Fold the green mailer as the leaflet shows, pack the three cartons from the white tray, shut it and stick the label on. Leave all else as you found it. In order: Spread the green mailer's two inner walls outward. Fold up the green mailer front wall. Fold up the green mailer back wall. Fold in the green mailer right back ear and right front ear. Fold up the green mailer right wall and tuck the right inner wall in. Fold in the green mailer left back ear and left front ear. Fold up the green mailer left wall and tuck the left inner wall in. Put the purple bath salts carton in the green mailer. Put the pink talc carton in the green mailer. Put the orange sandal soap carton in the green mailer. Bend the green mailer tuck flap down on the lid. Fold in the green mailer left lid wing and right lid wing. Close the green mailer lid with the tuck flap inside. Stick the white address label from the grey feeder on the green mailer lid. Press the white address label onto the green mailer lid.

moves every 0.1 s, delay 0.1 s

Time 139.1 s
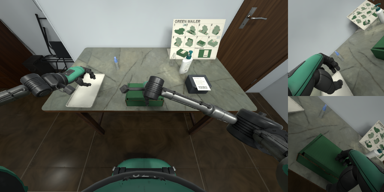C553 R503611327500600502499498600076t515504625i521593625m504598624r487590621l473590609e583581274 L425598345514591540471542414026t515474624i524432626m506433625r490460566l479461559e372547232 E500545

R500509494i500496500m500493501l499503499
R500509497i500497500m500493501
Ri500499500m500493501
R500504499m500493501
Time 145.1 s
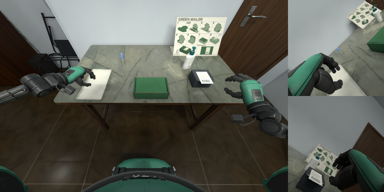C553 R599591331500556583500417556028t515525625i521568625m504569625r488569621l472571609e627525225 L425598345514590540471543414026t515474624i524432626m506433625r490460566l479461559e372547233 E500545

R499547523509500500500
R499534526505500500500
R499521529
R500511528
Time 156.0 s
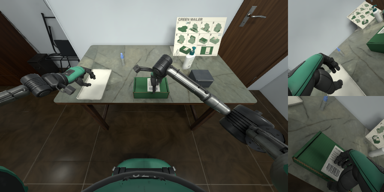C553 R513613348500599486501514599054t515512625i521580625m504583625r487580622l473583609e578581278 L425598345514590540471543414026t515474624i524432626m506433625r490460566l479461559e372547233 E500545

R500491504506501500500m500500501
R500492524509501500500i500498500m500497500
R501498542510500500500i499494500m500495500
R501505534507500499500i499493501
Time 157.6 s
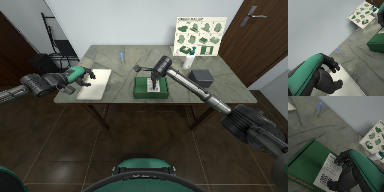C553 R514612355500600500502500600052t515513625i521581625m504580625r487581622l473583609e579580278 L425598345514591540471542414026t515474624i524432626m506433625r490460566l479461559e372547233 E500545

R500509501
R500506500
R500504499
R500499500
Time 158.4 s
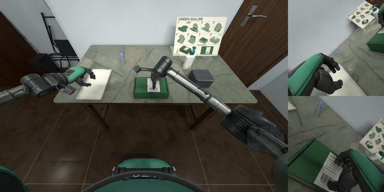C553 R514610355500600500502500600052t515513625i521580625m504580625r487581622l473583609e579580277 L425598345514591540471542414026t515474624i524432626m506433625r490460566l479461559e372547232 E500545

R532475508510495501500
R545480512514493501500e543491480
R552483514516491501500
R555484514517491502500
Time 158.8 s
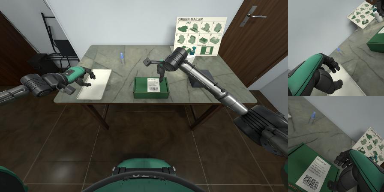C553 R525598358499599513495487599052t515513625i521580625m504580625r487581622l473583609e590576274 L425598345514591540471542414026t515474624i524432626m506433625r490460566l479461559e372547232 E500545

R551485513516491502500
R533490508510494501500
hold
R500500501501500500500
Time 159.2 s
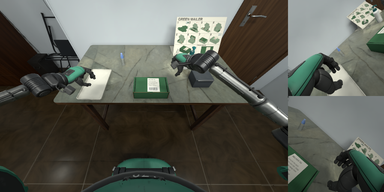C553 R544592364494594533484466593052t515513625i521580625m504580625r487581622l473583609e606572262 L425598345514591540471543414026t515474624i524432626m506433625r490460566l479461559e372547233 E500545

hold
hold
hold
hold
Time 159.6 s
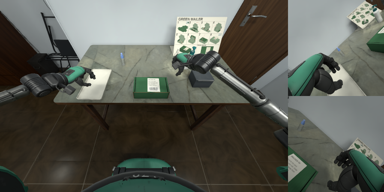C553 R544592364494594534484465592052t515513625i521580625m504580625r487581622l473583609e606572262 L425598345514591540471542414026t515474624i524432626m506433625r490460566l479461559e372547232 E500545

R500501500
hold
hold
hold
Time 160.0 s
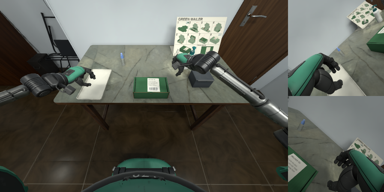C553 R544592364494594534484465592052t515513625i521580625m504580625r487581622l473583609e606572262 L425598345514591540471542414026t515474624i524432626m506433625r490460566l479461559e372547232 E500545

hold
hold
hold
hold
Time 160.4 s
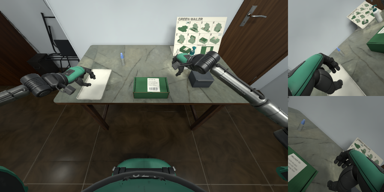C553 R544592364494594534484466592052t515513625i521580625m504580625r487581622l473583609e606572262 L425598345514591540471542414026t515474624i524432626m506433625r490460566l479461559e372547232 E500545

hold
hold
hold
hold
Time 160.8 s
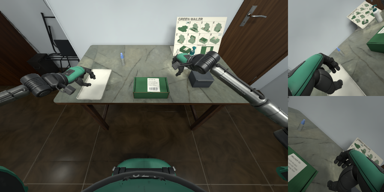C553 R544592364494594534484466592052t515513625i521580625m504580625r487581622l473583609e606572262 L425598345514591540471542414026t515474624i524432626m506433625r490460566l479461559e372547232 E500545

done
